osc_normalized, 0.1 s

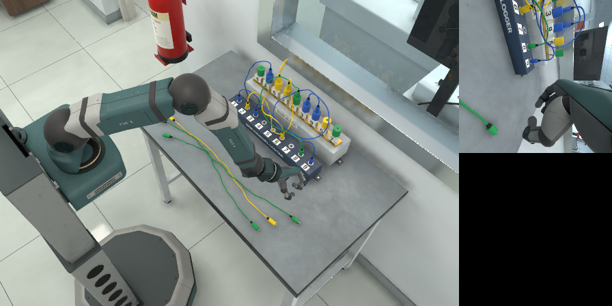R 543 -423 906, 0 -62 -78, 100 0 0, 12, tips 17 28 106, 17 67 108, 6 44 75. Base. Camera -70 -766 2125, 38 42 -82, 73 -68 -1

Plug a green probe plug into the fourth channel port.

[-0.054, -0.048, -0.116, 0.006, 0.000, -0.039, 0.74, 0.000, 0.000, 0.000, 0.000, 0.000, 0.000, 0.000, 0.000, 0.000, 0.000, 0.000, 0.000]
